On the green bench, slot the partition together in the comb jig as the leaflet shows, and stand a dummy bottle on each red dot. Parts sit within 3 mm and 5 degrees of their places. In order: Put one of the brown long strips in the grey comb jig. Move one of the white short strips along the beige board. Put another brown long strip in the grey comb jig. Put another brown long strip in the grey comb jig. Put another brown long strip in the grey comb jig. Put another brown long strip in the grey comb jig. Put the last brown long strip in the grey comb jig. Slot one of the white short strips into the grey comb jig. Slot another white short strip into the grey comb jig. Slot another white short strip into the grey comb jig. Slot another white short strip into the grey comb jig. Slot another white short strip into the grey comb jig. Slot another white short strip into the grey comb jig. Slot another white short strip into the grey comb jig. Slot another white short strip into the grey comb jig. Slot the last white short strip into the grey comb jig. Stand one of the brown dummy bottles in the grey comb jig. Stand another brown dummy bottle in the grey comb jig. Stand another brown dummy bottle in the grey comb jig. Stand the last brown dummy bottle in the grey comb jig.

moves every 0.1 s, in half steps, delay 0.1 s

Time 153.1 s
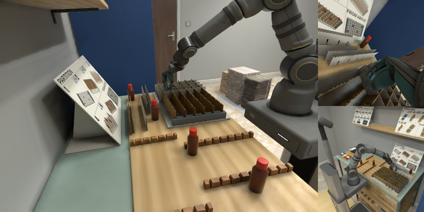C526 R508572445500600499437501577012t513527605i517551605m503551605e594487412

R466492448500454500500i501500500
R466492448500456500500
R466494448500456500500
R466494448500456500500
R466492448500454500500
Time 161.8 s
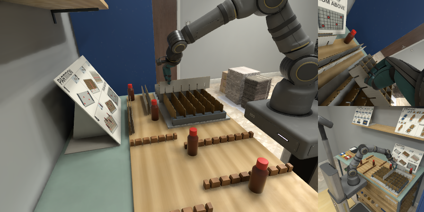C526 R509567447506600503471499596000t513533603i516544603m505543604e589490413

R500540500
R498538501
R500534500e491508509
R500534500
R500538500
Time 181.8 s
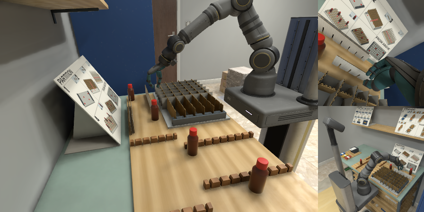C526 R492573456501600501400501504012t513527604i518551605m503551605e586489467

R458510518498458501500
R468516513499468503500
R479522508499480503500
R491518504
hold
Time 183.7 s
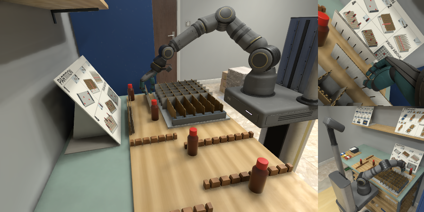C526 R483583460500600500403500475012t513527604i518551605m503551605e578503482

hold
hold
hold
Rt501507500i500494500m500493499
Ri499492499
hold
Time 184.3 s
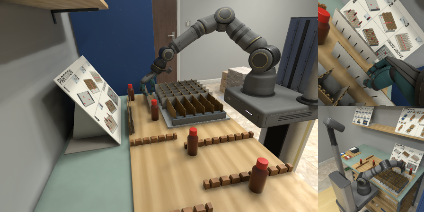C526 R483584460500600500403500475006t513530604i518549606m503548604e577503482

hold
Rt500505498i500496498m501498499
Rt500508497i500495497m501497499
Rt500510497i500494497m501496499
Rt500511497i500494497m500496499
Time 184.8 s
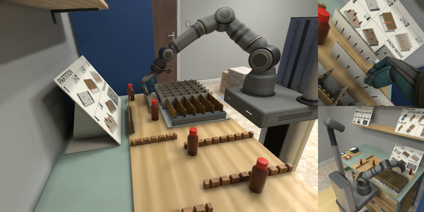C526 R483584460500600500403500475000t513533604i518545604m504544604e577503482

Rt500512496i500493497m500495498
Rt500514495i499492497m499495498
hold
hold
R500482500
R500460500
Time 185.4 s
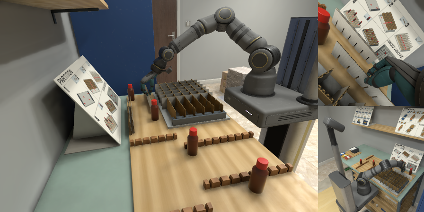C526 R483584460500600500403500475000t513533605i518544604m503544605e577503482

R502432499
R505414496
R515412490502494499500
R526424485502488499500e537480507
R533448482499476498500e531496523
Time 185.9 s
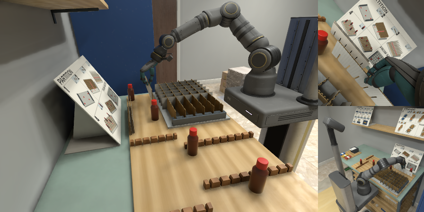C526 R485568459500600501404500474000t513533605i518544604m503544605e582498481

R533466482499466498500
R535480481499458498500
R537486480500456500500
R542490476498456501500
R545494474497456499500
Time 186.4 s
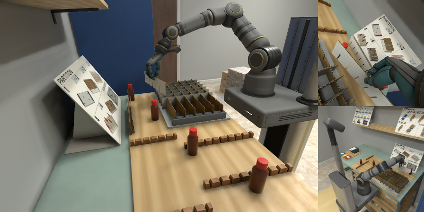C526 R493561454500600501415500448000t513533605i518544604m503544605e588499487

R547496473499456498500
R548498475499456498500
R549498472500456500500
R549498472500458500500
R549496472500458500500
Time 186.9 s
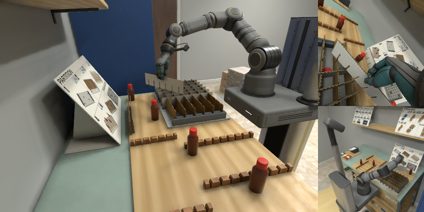C526 R503561449500600500435500424000t513533605i518544604m503544605e592504494

R548498475499456498500
R548498475499456498500
R547498473499456498500e497526517
R549496472499456498500e496524515
R549496472499456498500e493522512
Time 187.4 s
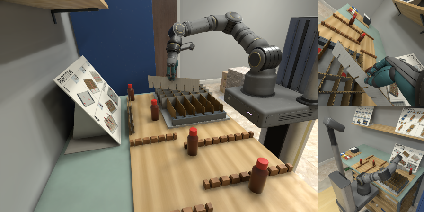C526 R515560442499600500467500406000t513533605i518544604m503544605e593508498

R547498473500458500500
R547498473500458500500
R547498473500456500500
R547496473499456498500
R545500474501458497500
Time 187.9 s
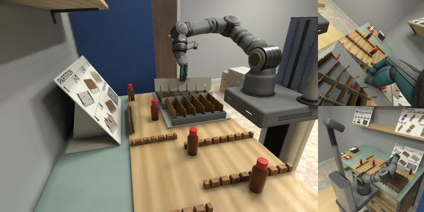C526 R526559436499600500500500400000t513533605i518544604m503544605e592512500

R542502476501460497500
R532510483500470500500
R521518488500482500500
R511516495
hold
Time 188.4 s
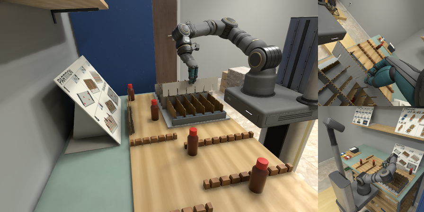C526 R534561431499600500524500403000t513533605i518544604m503544605e589514500

hold
hold
R499508498
R499516498501498502500
R500522500
R500522500500496504500
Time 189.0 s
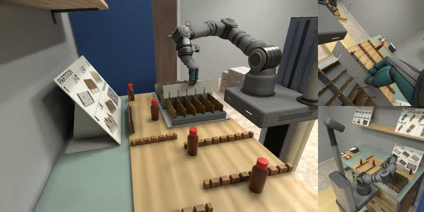C526 R534563431499600500525500403000t513533605i518544604m503544605e589515500

R498526501
R498530501
R500536500
R500540500
R500538500
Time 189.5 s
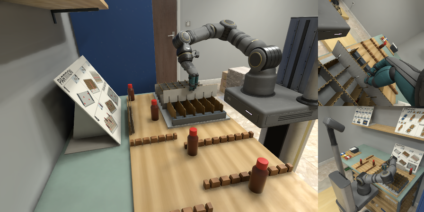C526 R534570431498600500526501404000t513533605i518544604m503544605e588517501

R499534498
R500534500
R500538500e493518503
R500534500e493518503
R500528500
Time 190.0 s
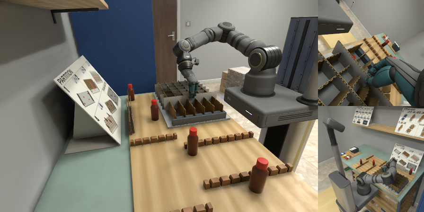C526 R534578431498600500526501404000t513533605i518544604m503544605e587519502

hold
hold
R498502501
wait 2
Rt499501500i500499500m501500500
Rt500499500i500499500m500499500
Ri500501500m500501500
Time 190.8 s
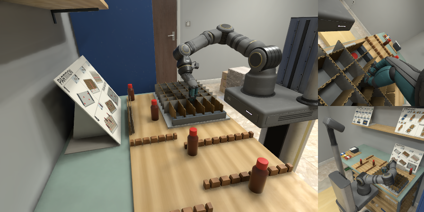C526 R534582431497600500526501404000t513533605i518545605m503544605e586521502

Rt500499500i500502500m499502500
R500498500t500499500i500503500m500503500
R500490500t500498500i500503500m500503500
R500472500t500496499i500505500m500505500
R497454499i500503500m500505500
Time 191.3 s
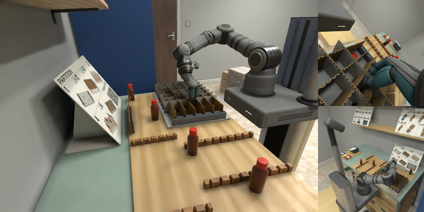C526 R534581431498600500526501404004t513530605i518548605m503547605e586521502

R497436499
R500428500t500499500i500501500m501502500
R500438500
R500454500
R500476500
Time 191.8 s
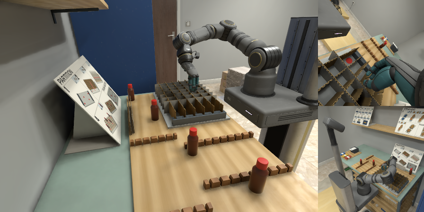C526 R534568431497600500526501404012t513527604i518551605m503552605e589516501

hold
R500498500
hold
hold
B500495500
B500484500
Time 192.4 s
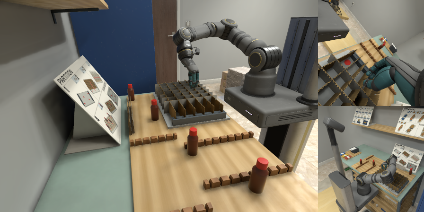C526 R534565431497600500526501404012t513527604i518551605m503552605e589515501

B500471500
B500465500
B500471500
B500485500
hold
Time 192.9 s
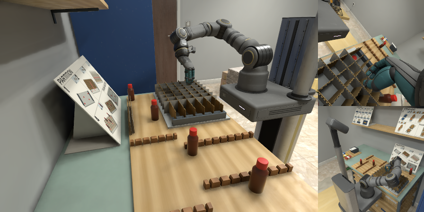C526 R532565445498600500526501404012t513527604i518551605m503552605e586515514

hold
hold
hold
hold
hold
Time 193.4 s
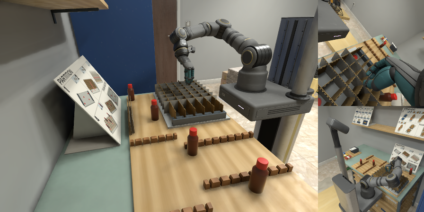C526 R532565445497600500526501404012t513527604i518551605m503552605e586515515

R488500499500508500500
R475502499500516500500
R456504497502528499500
R442506494502536499500
R432506493502542499500
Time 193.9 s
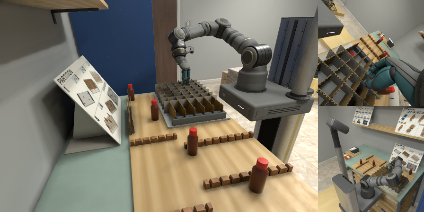C526 R527566444498600501515501401012t513527604i518551605m503552605e585515514

R430506493502544499500
R429506494503544501500
R429508494503546501500
R429508494503546501500
R430506493503546501500
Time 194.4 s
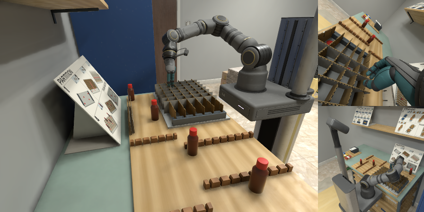C526 R511568443500600503481503402012t513527604i518551605m503552605e580511508

R430506493503544501500
R430506493503544501500
R429508494502546499500
R429506494500546500500
R429506494500546500500e469496459
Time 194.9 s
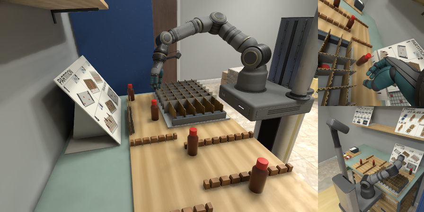C526 R495569442503600505448505415012t513527604i518551605m503552605e574507500

R430508493502544499500e468500456
R430508493502544499500e466502452
R428508492502544499500
R429506494502546499500
R429508494502546499500
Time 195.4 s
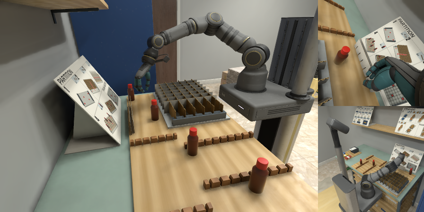C526 R479571440506600504422507437012t513527604i518551605m503552605e566507489

R430508493502546499500
R430508493502546499500
R431508495502544499500
R436510495503542501500
R452518496501532502500
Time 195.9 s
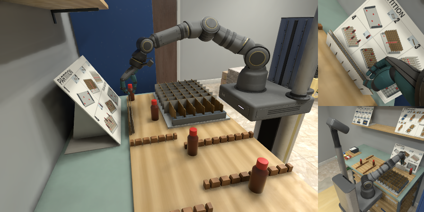C526 R464573439509600502406509468012t513527604i518551605m503552605e558512475

R472524498501520502500
R487520500
hold
hold
hold
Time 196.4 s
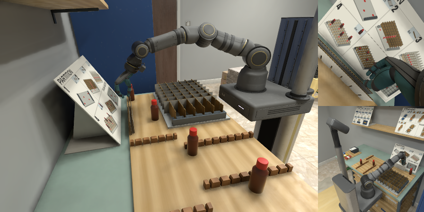C526 R458577439508600502402509480012t513527604i518551605m503552605e554518469

hold
Rt500502500i500498500m500497500
hold
Rt500502500
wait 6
R503510501
R504518500500498500500
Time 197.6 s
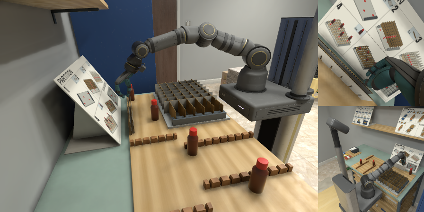C526 R458577439508600502402508480007t513529604i518549605m503549605e554518469

R504522500
R502520499
R500514500
R498508501
R496502502
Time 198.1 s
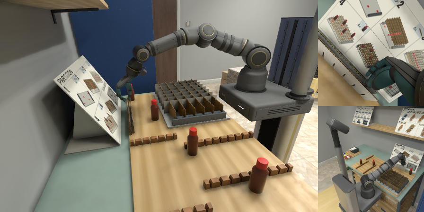C526 R459581438508600502403509479007t513529604i518549605m503549605e554519469

R496502500m500500501
R495502498
R495502498
R493506499
R493512499
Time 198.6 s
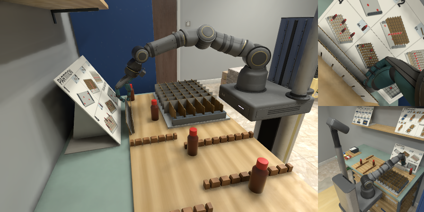C526 R458581438508600502403508479008t513529604i518549605m503549606e553520468

R496518500
R498518501
R501512502
hold
hold
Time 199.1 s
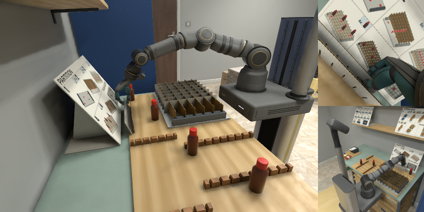C526 R457585438508600502403509479008t513529604i518549605m503549606e552523468

hold
Rt501505499i500494499m500495498
hold
Rt500504500
Rt500504500i499497500m500497499
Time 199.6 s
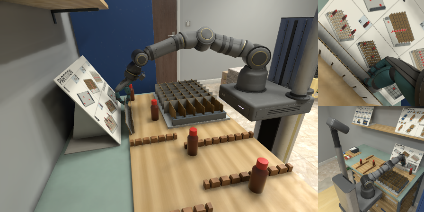C526 R457585438508600502403509479001t513532604i518545604m503546604e552523468

Rt500506500i499496500m500496499
Rt500509499i499494499m501495499
Rt500510498i499493498m501495498
Rt501512496i500493497m501494497
Rt501513493i500494496m500494495
hold
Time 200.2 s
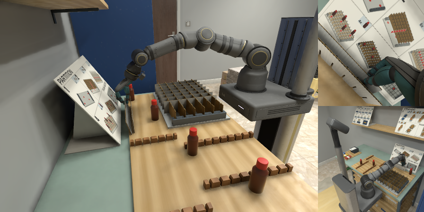C526 R457585438508600502403508479000t513533606i517544605m504544605e552523468

hold
R500500500
hold
hold
R490498498
R481494498
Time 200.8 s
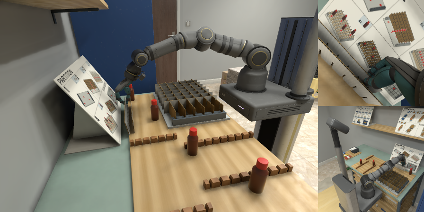C526 R457585438508600502403509479000t513533604i518544604m504544603e552523468

R479474499497500499500
R486448498495500498500
R494420501
R504404498
R517404494498494501500
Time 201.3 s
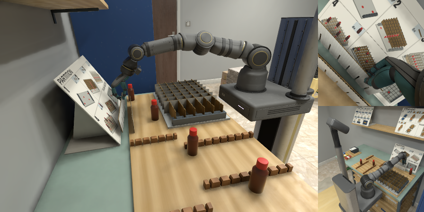C526 R454577438509600500403509479000t513533604i518544604m504543603e551526464

R533418491496486502500
R541440489497474504500e528440549
R546460489496464506500
R549474486496458506500
R552484484494456505500
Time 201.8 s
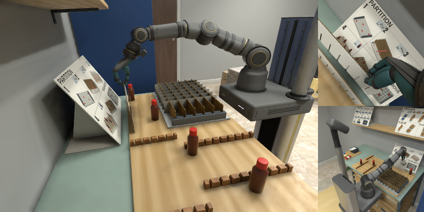C526 R460561435507600499406506465000t513533604i518544604m504543603e556515470

R558488483494454505500
R560492482494454505500
R563492483496454506500
R562494481496456506500
R562494481495456504500
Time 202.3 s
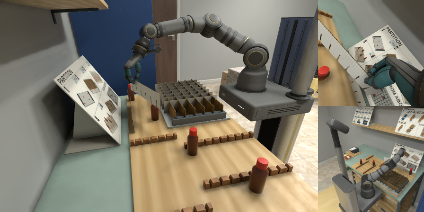C526 R473558431502600497424500435000t513533604i518544604m504543603e562508482

R562494481494454505500
R560494482493454503500
R561494484492454502500
R560494482492456502500e506524535
R560494482491456500500
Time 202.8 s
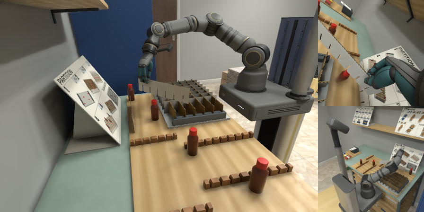C526 R487557427499600494451494413000t513533604i518544604m504543603e566508491

R558494483491456500500
R558494483491454500500
R560494482491454500500
R560494482491454500500
R560494482494456501500
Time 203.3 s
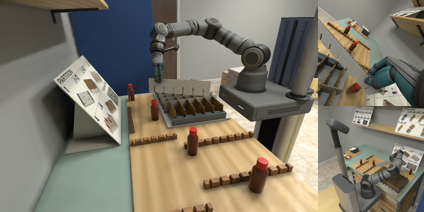C526 R501555422501599487484487402000t513533604i518544604m504543603e567514497

R560496482494456501500
R554500483491456500500
R547510487491458500500
R532524489496472500500
R522534494
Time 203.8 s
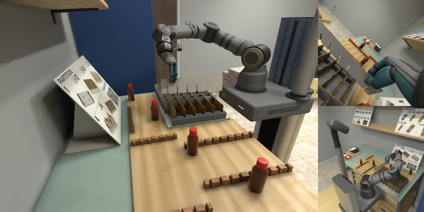C526 R513555418505598482518481403000t513533604i518544604m504543603e565518498

R510528497
R504514500499500498500
hold
R500500500
hold
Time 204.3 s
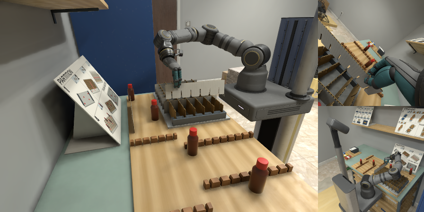C526 R516560417507598482524481405000t513533604i518544604m504543603e565521499

R500502500
R500508500507498501500
R499516498514496502500
R499522498519496502500
R497524499519496502500
R497524499519496502500
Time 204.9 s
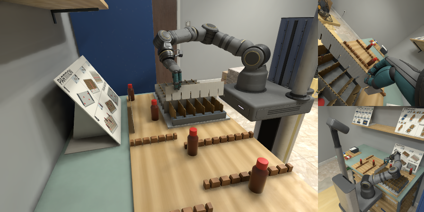C526 R516563417506599488526487404000t513533604i518544604m504543603e564519497

R497524499517496503500
R499526498512496503500
R500532500
R500536500e493518503
R500540500
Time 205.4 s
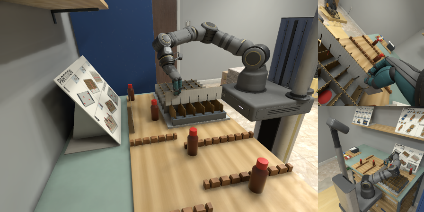C526 R516569417505600500529498404000t513533604i518544604m504543603e562518493

R500536500
R501532502
R500534500
R500538500
R500536500
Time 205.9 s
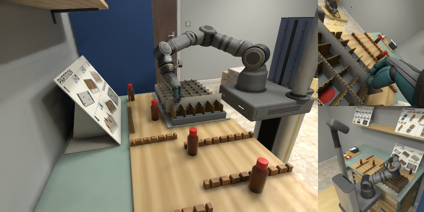C526 R516577417505600500529498404000t513533604i518544604m504543603e561522494

R500528500
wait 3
Rt499501500i500499500m500500501
Ri500499500
Rt500500499i500501500m500500499
Rt500500499m500501499
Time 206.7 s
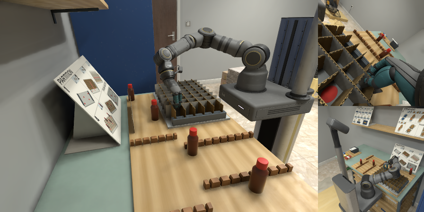C526 R516582417505600500529498404000t513532604i518545604m504544604e560524494

R498496501t500499500i500502500m500502500
R498482501t500498500i500502500m500503500
R496452502i500502500m500502500
R492426502500502500500t500498500i500502500m500502500
R481422502500510500500t500498500i500503500m500503501
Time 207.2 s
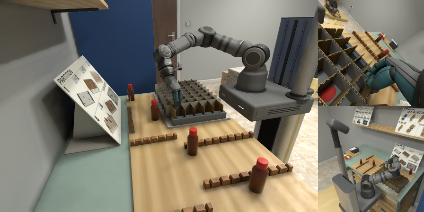C526 R516579417505600500529499404005t513530604i518547604m504547603e560523494

R469434504500518500500i500503501m500503502
R464458504500530500500t500498501m500503502
R464476504500538500500
R464490504500542500500i500501500
R464496504501544502500m500501500e512486506
